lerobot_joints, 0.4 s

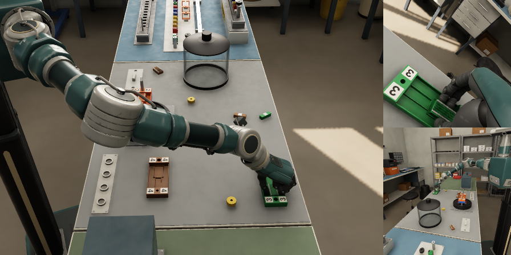R joints 91 73 -122 78 -109 27 -140, 567 -511 18, 1 0 -100, 96 -29 1, 22, tips 15 28 124, 24 66 125, 7 64 124, -10 43 55, -22 42 51. Torso joints 737. Base. Camera 106 -1089 832, 28 71 -65, 93 -37 0
{"j1.pos": 91.3, "j2.pos": 72.6, "j3.pos": -121.6, "j4.pos": 77.5, "j5.pos": -109.4, "j6.pos": 27.0, "j7.pos": -140.0, "grip.pos": 23, "thumb_x.pos": 15.4, "thumb_y.pos": 27.8, "thumb_z.pos": 124.2, "index_x.pos": 23.9, "index_y.pos": 66.3, "index_z.pos": 125.0, "middle_x.pos": 6.7, "middle_y.pos": 64.1, "middle_z.pos": 124.0, "ring_x.pos": -9.8, "ring_y.pos": 43.3, "ring_z.pos": 55.4, "little_x.pos": -21.8, "little_y.pos": 41.6, "little_z.pos": 50.6, "t1.pos": 736.6, "forward.pos": 0.0, "left.pos": 0.0, "turn_left.pos": 0.0}

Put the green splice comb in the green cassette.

{"j1.pos": 92.6, "j2.pos": 73.3, "j3.pos": -121.1, "j4.pos": 78.4, "j5.pos": -108.9, "j6.pos": 28.7, "j7.pos": -141.1, "grip.pos": 30, "thumb_x.pos": 15.4, "thumb_y.pos": 25.2, "thumb_z.pos": 124.3, "index_x.pos": 24.0, "index_y.pos": 67.2, "index_z.pos": 125.1, "middle_x.pos": 7.2, "middle_y.pos": 68.7, "middle_z.pos": 125.1, "ring_x.pos": -10.0, "ring_y.pos": 42.7, "ring_z.pos": 55.6, "little_x.pos": -21.2, "little_y.pos": 41.2, "little_z.pos": 50.9, "t1.pos": 736.6, "forward.pos": -0.1, "left.pos": 0.1, "turn_left.pos": 0.0}
